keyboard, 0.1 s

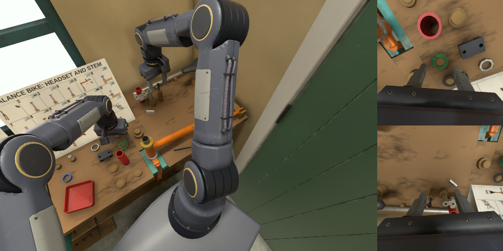R -130 551 567, 0 100 0, -74 0 -68, 58. L -292 673 370, 0 100 0, -100 0 -7, 58. Base. Camera 1513, 0 84 55, 100 0 0

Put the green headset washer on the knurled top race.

L> f5
